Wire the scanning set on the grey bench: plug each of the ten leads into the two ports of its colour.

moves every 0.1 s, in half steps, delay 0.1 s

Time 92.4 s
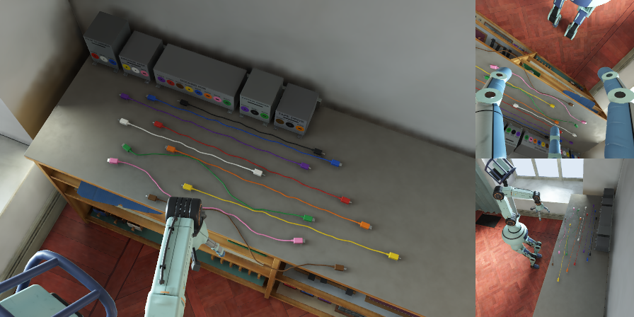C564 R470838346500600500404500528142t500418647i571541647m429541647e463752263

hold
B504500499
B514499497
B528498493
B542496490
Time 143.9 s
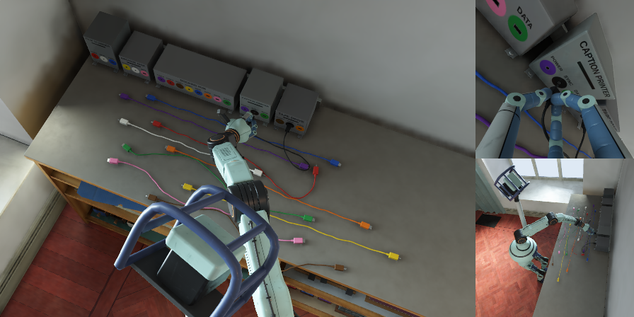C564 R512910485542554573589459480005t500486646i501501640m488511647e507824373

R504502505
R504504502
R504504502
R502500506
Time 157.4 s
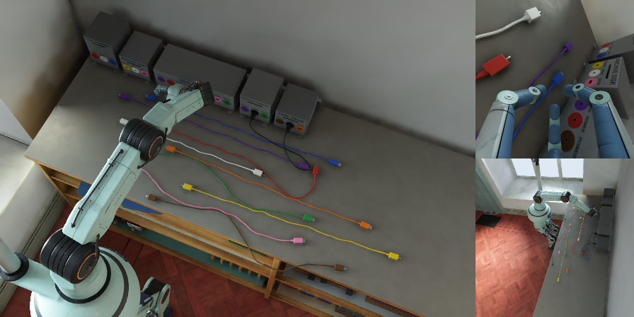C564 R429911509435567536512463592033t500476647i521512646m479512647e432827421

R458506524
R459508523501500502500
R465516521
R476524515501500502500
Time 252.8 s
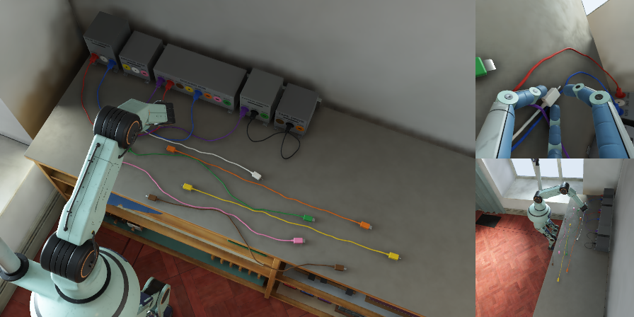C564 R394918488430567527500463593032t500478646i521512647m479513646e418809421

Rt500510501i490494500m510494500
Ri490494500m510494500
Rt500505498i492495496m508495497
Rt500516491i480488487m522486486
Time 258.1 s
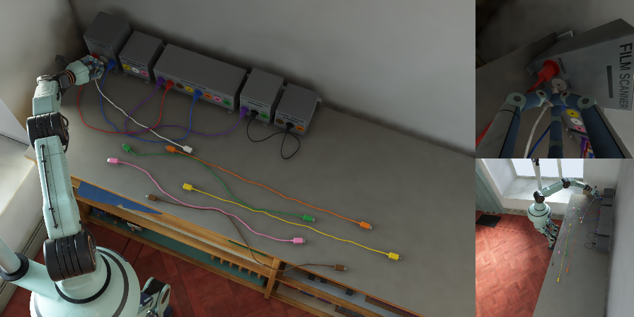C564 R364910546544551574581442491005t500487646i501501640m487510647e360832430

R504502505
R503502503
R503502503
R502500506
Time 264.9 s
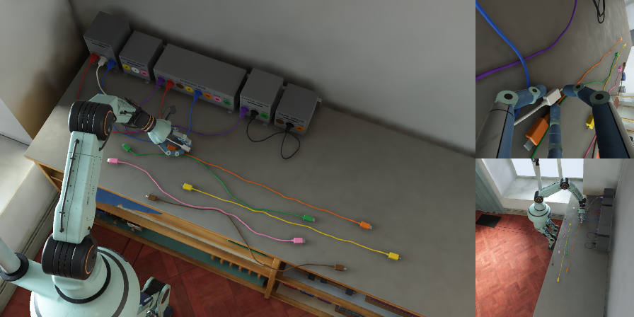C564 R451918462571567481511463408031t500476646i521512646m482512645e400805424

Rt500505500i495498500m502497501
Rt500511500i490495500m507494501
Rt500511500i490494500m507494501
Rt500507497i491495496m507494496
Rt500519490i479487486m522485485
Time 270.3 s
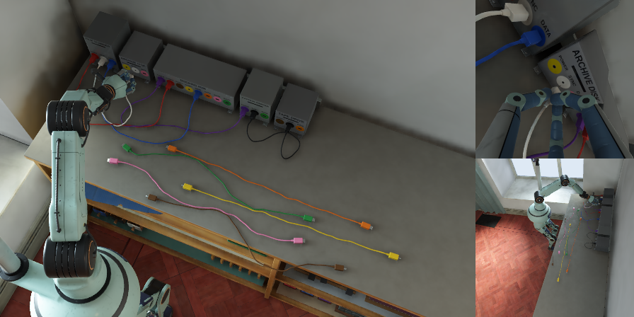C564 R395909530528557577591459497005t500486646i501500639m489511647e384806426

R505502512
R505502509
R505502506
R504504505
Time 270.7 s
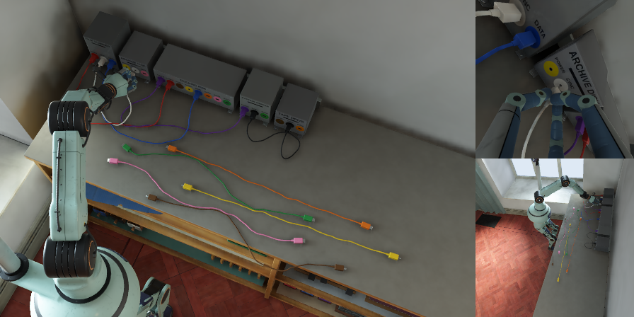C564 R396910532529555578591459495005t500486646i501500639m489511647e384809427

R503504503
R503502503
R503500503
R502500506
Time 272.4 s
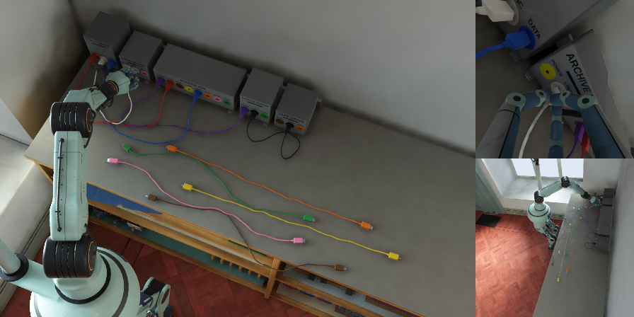C564 R398910535529556578591459495004t500486646i500500638m489511647e385811428

R508502519
R508502519
hold
hold
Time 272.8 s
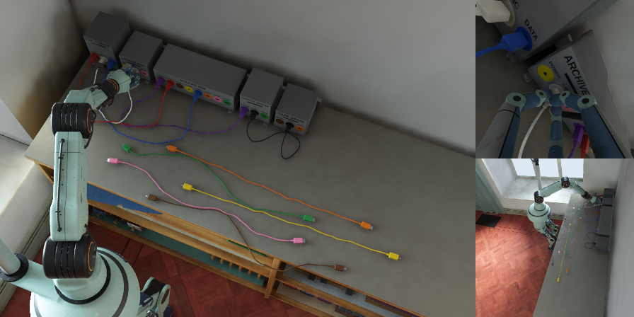C564 R398910537529556578591459495004t500487646i499499637m488511647e385812429

R502502506t500523486i486492489m529480477
R499500498503500500500t500509495i494497496m512492493
R497500497t500499500i501500500m499500500
R499498498t500497500i502501500m498501500
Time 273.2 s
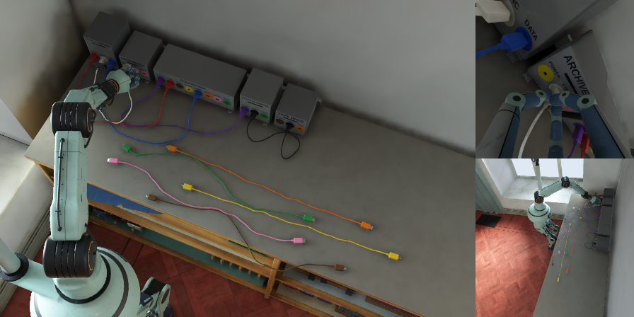C564 R398910536529556578591460495005t500486646i500500638m488511647e385811428

R496490495t500496500i504502500m496502500
R495476488t500495500i510506505m495500499
R489456470500498500500i513508507m495499499
R488446453499492498500t500495500i515509506m495500499
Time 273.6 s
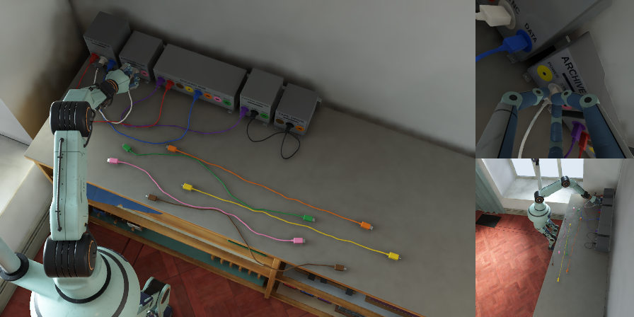C564 R398907535529555578591460495013t500481646i504502639m484513647e385809427

R502454442499482498500t500496500i511507504
R519472438496474498500i508504502
R533486439496470498500i504502501
R540496444496470498500
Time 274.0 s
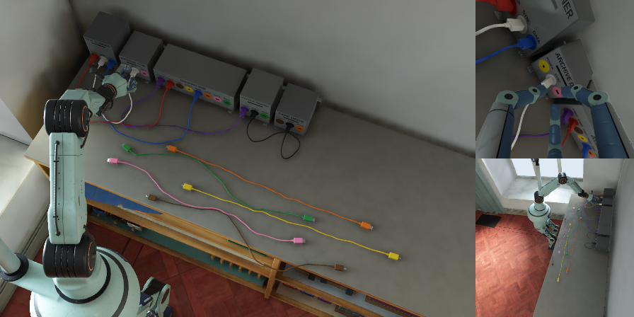C564 R397898524520555581591459506031t500476646i519511646m479513646e388795420

R545502448496470498500
R546502449496470498500
R549504447496468498500
R551504445496466498500
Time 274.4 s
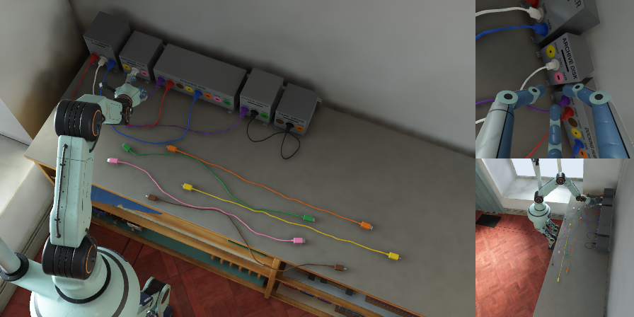C564 R406897512503557582587458526032t500476646i520511646m479513646e399788414

R554504443496464498500
R554504440496462498500
R557504437496460498500
R556504439496460498500
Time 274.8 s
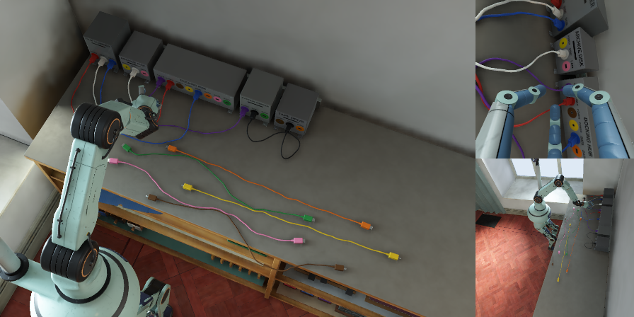C564 R416898500482559579576458549032t500476646i520511646m479513646e412786409

R556506439496460498500
R556506439497460497500
R556504439496462498500
R556504439495462497500
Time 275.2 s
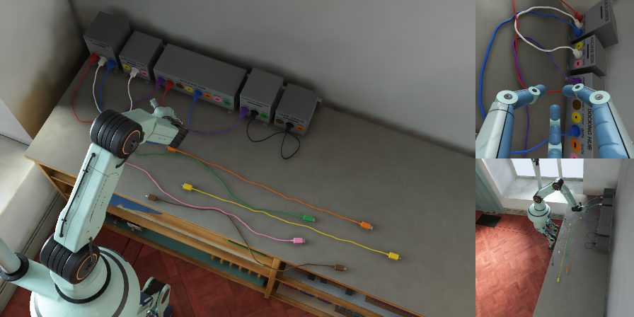C564 R428899486462561569558458570032t500476646i520511646m479513646e425788404

R557504440495460497500
R556506442496460498500
R556506439496460498500
R555506437496462498500
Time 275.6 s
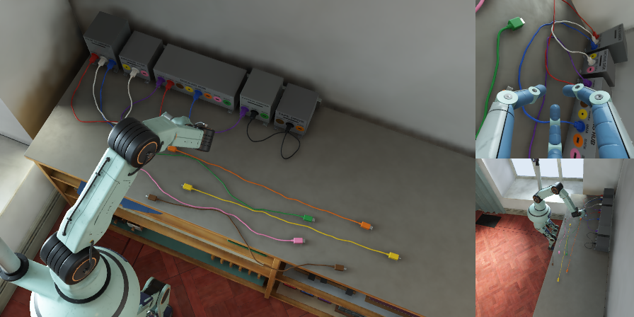C564 R439900472445564554535460584032t500476646i520511646m479513646e435792400

R553512438496462498500
R545522445496462498500
R524542460496466498500
R504554479497476497500
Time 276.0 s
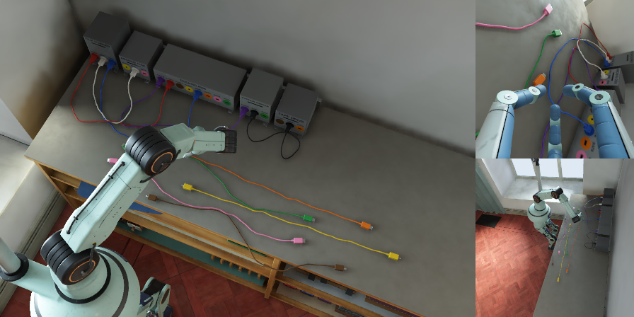C564 R450903459433566534510462592033t500476646i520511646m479513646e445800398

R492546494499486498500
R490530500
R494512502
hold
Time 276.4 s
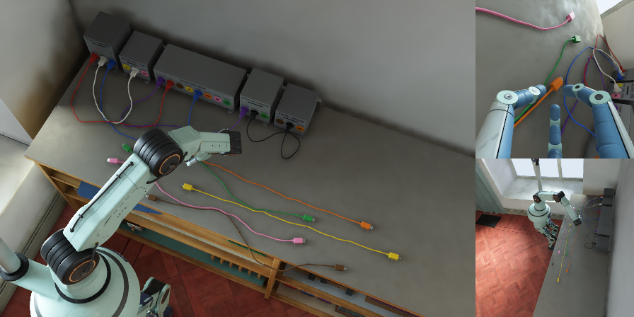C564 R450912456430567525498463593033t500476646i520511646m479513646e447808401

hold
R483502511
R465506521
R459510523
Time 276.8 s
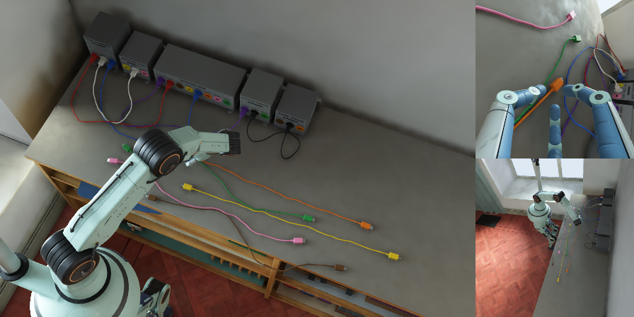C564 R448912456430567525498463593033t500476646i520511646m479513646e447808402

R464516519499502498500
R476522512
R488524507
R495520504
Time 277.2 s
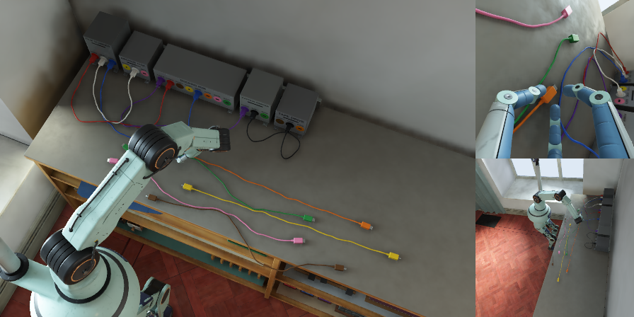C564 R441916461431567526499464593033t500476646i520511646m479513646e443808405

R498512501
R498508501i501501501
hold
Rt500503501i496498500m504497500
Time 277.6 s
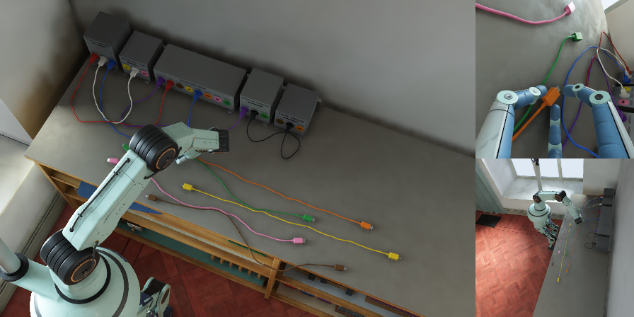C564 R440918461431567525499464593032t500477646i521512646m479513646e444810406

Rt500509501i490494500m509494500
R500506503503500500500t500510501i490494500m510494500
Rt500502499i495497498m505497498
Rt500514493i482490489m519488489
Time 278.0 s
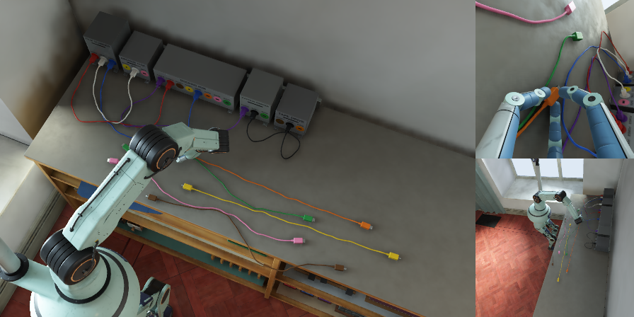C564 R440918461430567526499463593017t500484647i513507647m485510648e444810406

Rt500524486i472484478m531481477
Rt500528483i472484477m533478473
Ri478487482
Rt500525485i482489486m531478474
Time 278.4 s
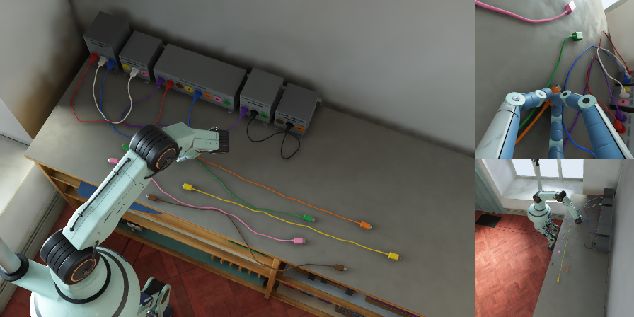C564 R440919461430567526499463593004t500487645i500500638m488511647e444810406

Rt500524486i485491489m530479475
Rt500524486i487492491m529480476
Rt500523486i488493492m528480477
Rt500522487i490493493m527481478
Rt500521488i490494494m526482480
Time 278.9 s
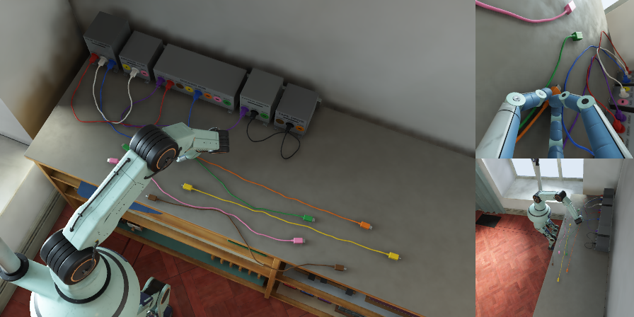C564 R440918461431567526499463593006t500486646i498500637m488510647e444810406

R498502501t500523486i488492492m529480477
R498496501t500527483i485490488m533478471
R500484500t500527482i484490487m534477470
R500466500500508500500t500526484i486492490m531479474
R501454502502518499500t500520489i492495496m525482481
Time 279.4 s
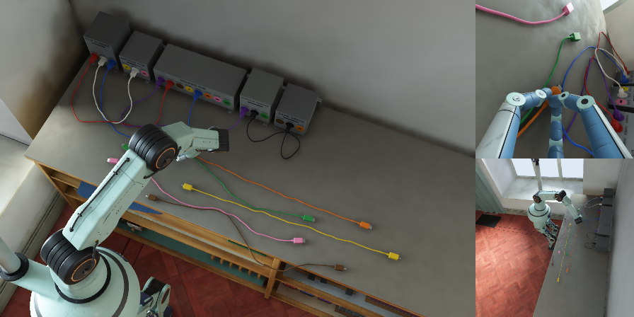C564 R440916461431567526500463593006t500486646i498499636m488510647e443809405

R505456506503528500500
R510462510504534502500
R515468516503538503500t500521488
R516474523503538503500
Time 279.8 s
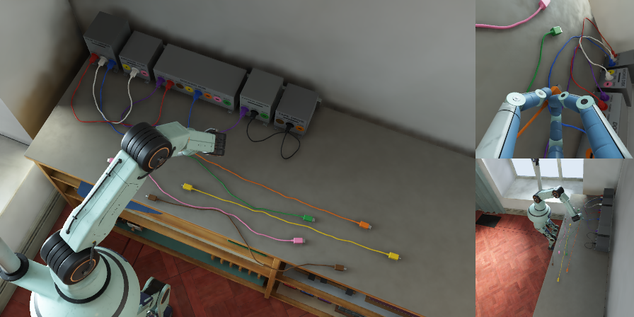C564 R442907463438566542520461590006t500486646i498499637m488510647e441799401

R519480526503538500500
R519484526503538500500
R520490528503538500500
R521494529503538500500
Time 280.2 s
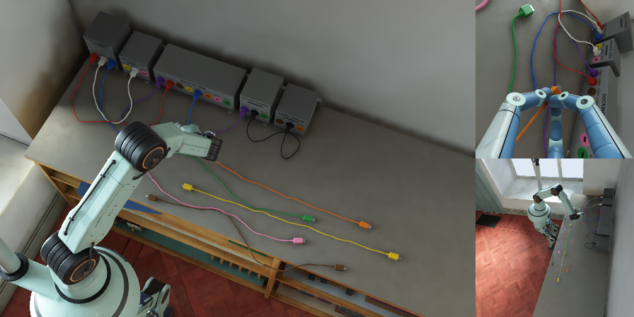C564 R447903469452565559545460580006t500486646i498499637m488510647e438793398

R521494532504538502500
R520496530504540502500
R520496530503540500500
R521496532503538500500t500524485i490494492m528480477
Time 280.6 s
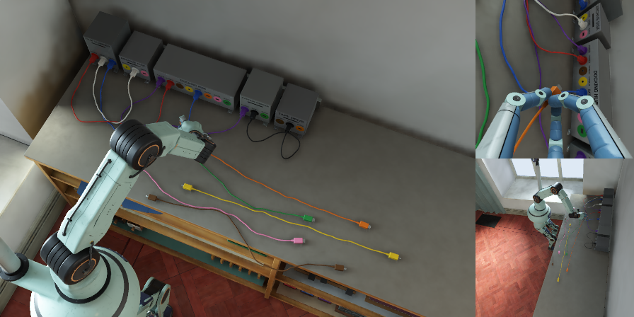C564 R452902476471563572566459563006t500486646i498499637m488510647e436790398

R521498532503538500500t500526483i487492489m531478474
R521498532503540500500t500524486i490494493m528480478
R518498532503538500500t500526483i487492490m530478474
R519500533503538500500t500528481i485491487m533477470
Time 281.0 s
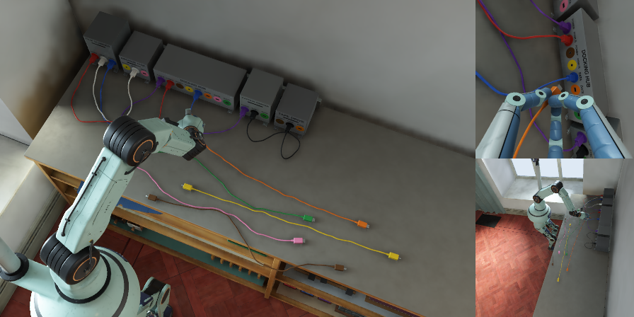C564 R457901484492562578582459541006t500486646i497499637m488510647e432789400

R519502533504538502500
R518504534506540501500
R518508534504540499500
R517512533503538500500i487492490
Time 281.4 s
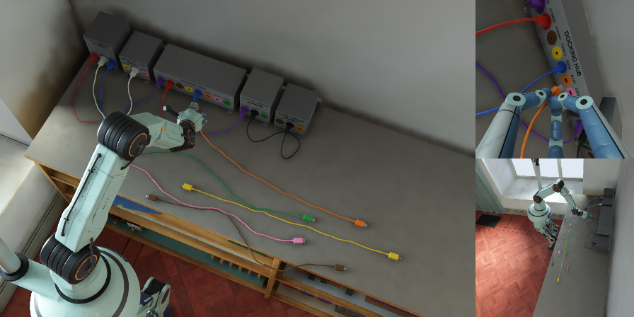C564 R462902491515560579590459514009t500488645i491495631m492513646e427790404

R518518537503532500500t500524484i497498499m521472476
R517526540501524502500t500524485i500500503m503478492
R513524531500512500500t500512494i507505511m500488499
R508518519t500492508i523514525m479500516
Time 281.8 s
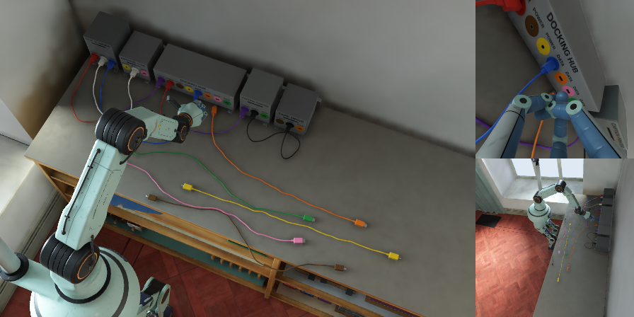C564 R466907499530559575591459496012t500502638i481487622m515503631e424796411

R504508507t500493508m480499515
R501502502t500496505i522515519m480500511
Rt500501500i517511512m489498504
Rt500502499
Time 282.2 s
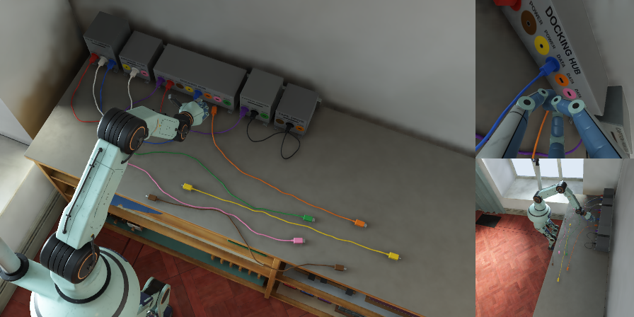C564 R467908500531559575591459495001t500494647i489494636m499507645e424798413

Rt500503499i514507510m498496501
Rt500504498i513506509m500495499
Rt500511494i505500504m510489493
Rt500508495i509502506m506491495
Rt500505497i512504508m502494498
